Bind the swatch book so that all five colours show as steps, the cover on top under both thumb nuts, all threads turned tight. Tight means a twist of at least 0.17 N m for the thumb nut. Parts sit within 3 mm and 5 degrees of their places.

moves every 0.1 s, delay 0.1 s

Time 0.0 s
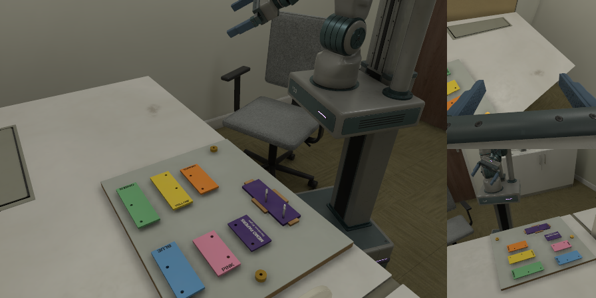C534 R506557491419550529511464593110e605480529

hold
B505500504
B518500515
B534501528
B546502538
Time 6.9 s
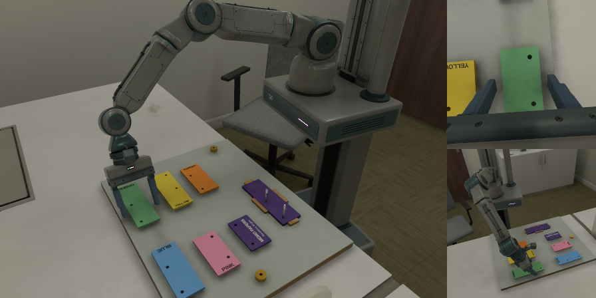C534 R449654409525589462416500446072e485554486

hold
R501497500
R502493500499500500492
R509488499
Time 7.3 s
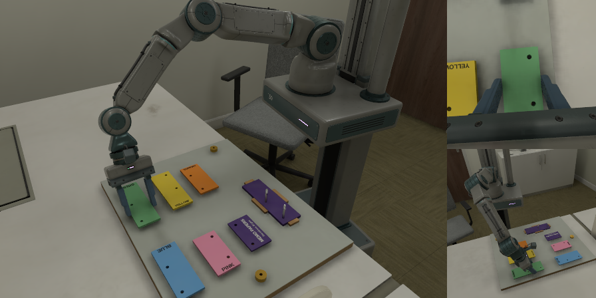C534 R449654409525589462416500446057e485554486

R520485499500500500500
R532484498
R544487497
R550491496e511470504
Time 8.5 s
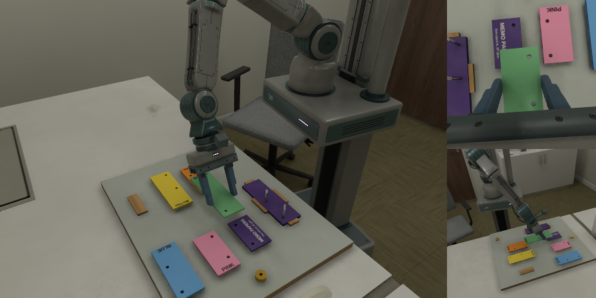C534 R504641405524589462416500446057e500522484

R528496499
R516497499
hold
hold
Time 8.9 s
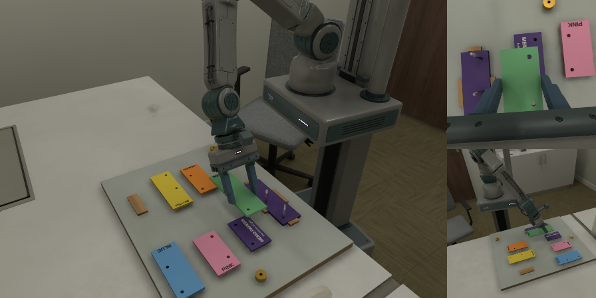C534 R514640404524589462416500446057e505518480

hold
R500500500499500500500
R500500500
hold
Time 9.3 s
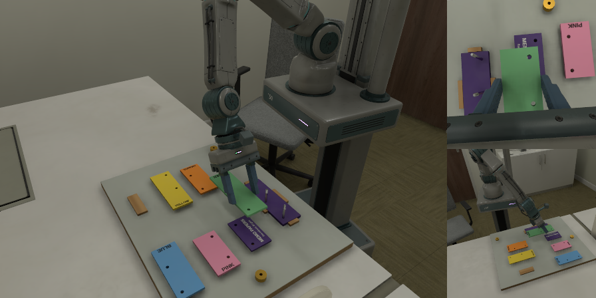C534 R514640404524589462416500446057e505518481

hold
hold
R504500502
R509500504
R517499507
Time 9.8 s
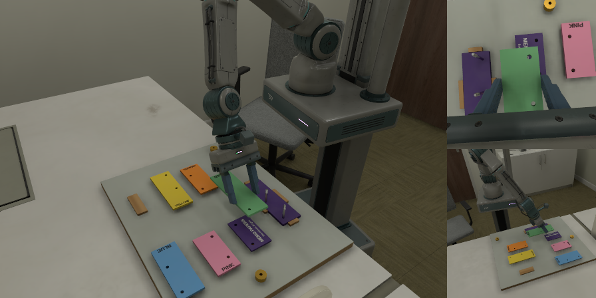C534 R515640405524589462416500446057e505518481

R524499510501500500500
R530500512
R532501513
R530501513
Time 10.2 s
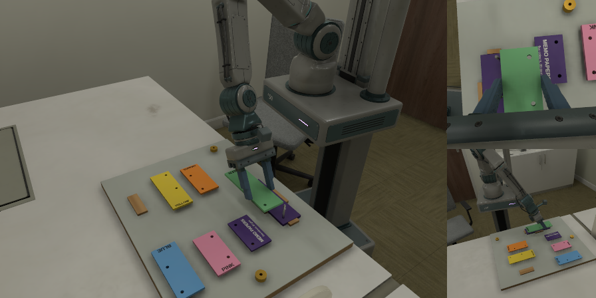C534 R526640409524589462416500446057e508514480

R527501512
R521503508
R514504505501500500500
R507504503
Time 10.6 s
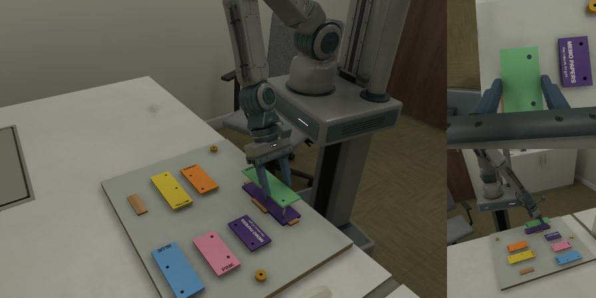C534 R536641413524589462416500446057e511512479

R502503501
hold
hold
hold
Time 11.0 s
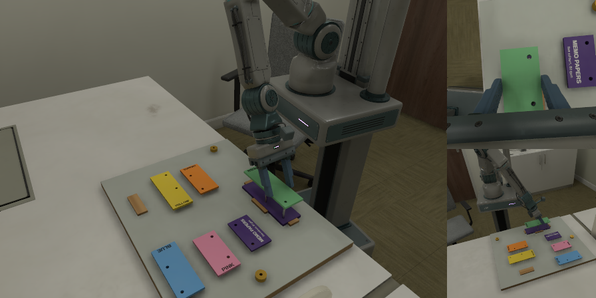C534 R537642413524590463416501446057e512513478

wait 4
R500501501
R500503501
R500505501
R500505500
R500505500
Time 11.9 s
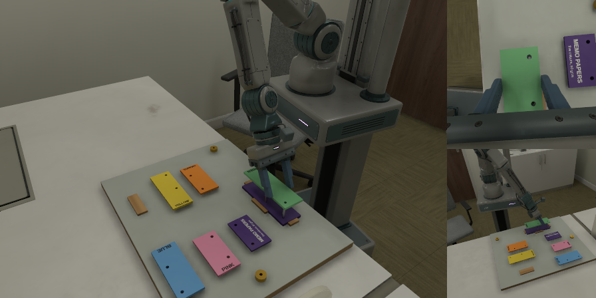C534 R537643414524590463416501446057e511514477

R500506500
R500506501
R500505500
R500505500
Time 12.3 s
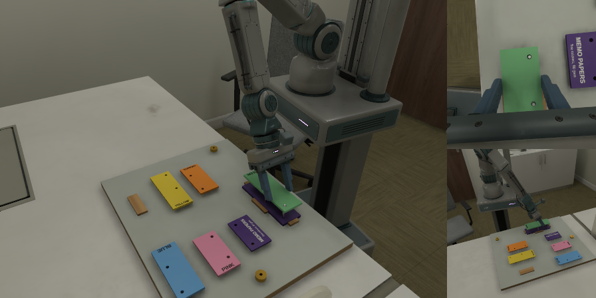C534 R537645414524590463416501446057e510516476

R500506500
R500506501
R500505501
R500505500500500501500
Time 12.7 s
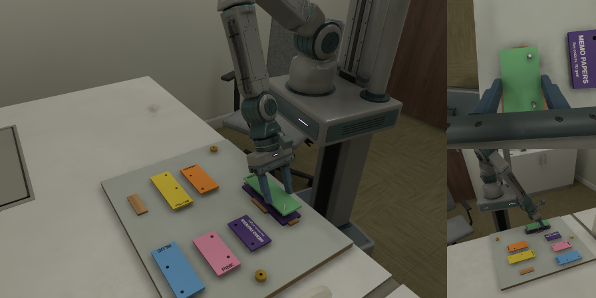C534 R537648414524590463416501446057e508518475

R500506500
R500506500
R500506500
R500505500
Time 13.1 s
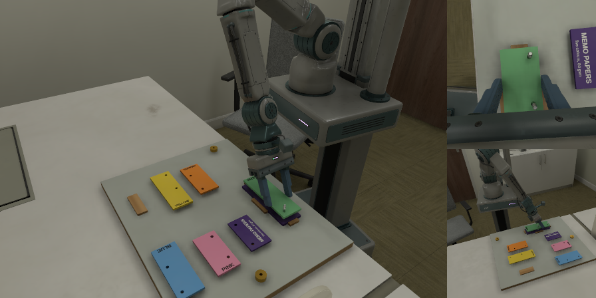C534 R537650414523590463416500446057e508520474

R500505500
R500505500
R500506500
R500505500
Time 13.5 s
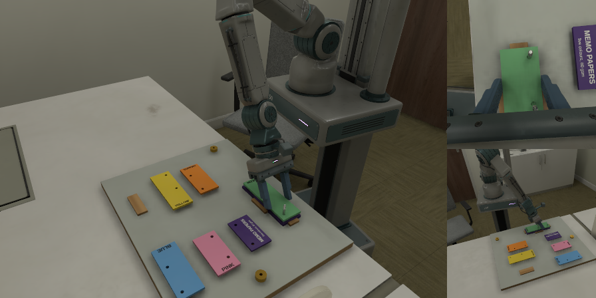C534 R537653414523590463416500446057e507522473

hold
hold
R500500500500500500519
hold
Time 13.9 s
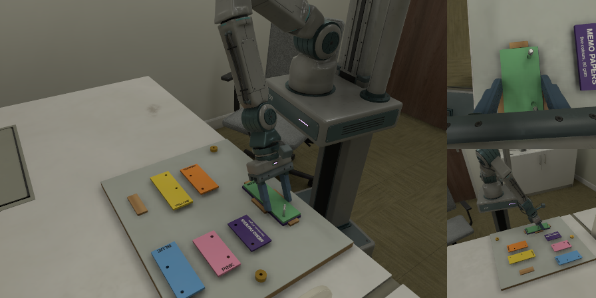C534 R537654414524590463416500446057e506523472

hold
hold
R500499500
R499494501
R498489501500498502500
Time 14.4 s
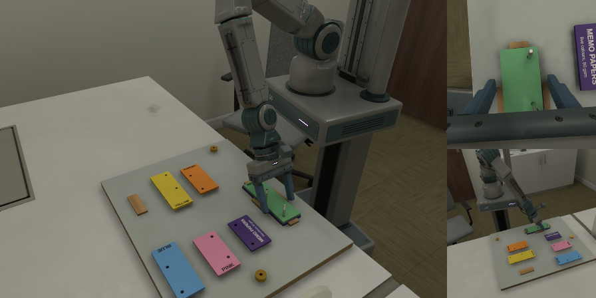C534 R537654414524590463416500446076e506523472

R491486502499491507500
R484485504498483512500
R472489507497473520500
R465495508497464525500
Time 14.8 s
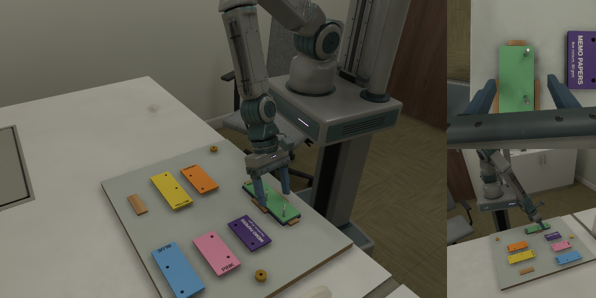C534 R534649414520591464423492436076e511516474

R461499508499459528500
R459500509502457528500
R459499510505457526500
R459499510508456524500
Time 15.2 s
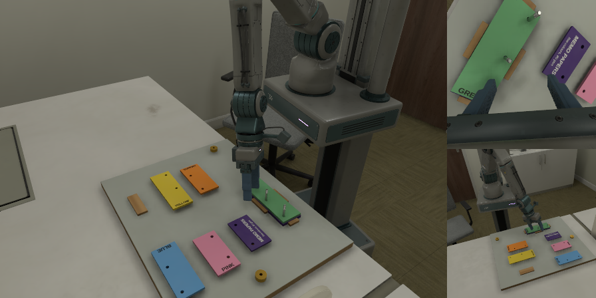C534 R518648418503595469478470407076e520510470

R459499510511456522500
R460499511513455520500e504501493
R460499512516455517500e491505502
R459500512519455514500
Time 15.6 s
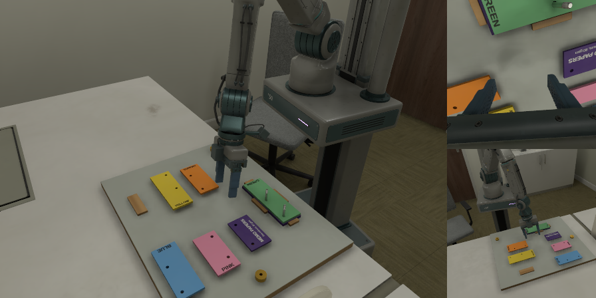C534 R501647423489597480548487413076e524510467

R460500512522455511500
R461499512524456507500
R461499513525456503500
R462499513526457499500
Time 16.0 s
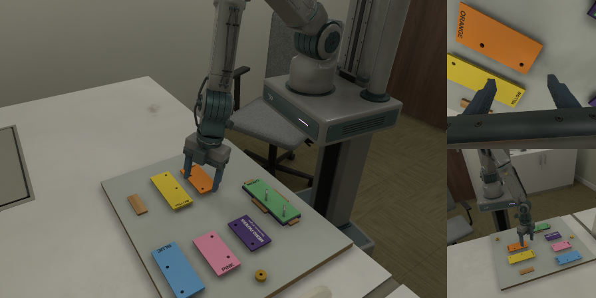C534 R484647428481598500591518462076e514515471

R463499513528458496500
R465499512528460494500
R471502511524466493500
R478504509518474493500
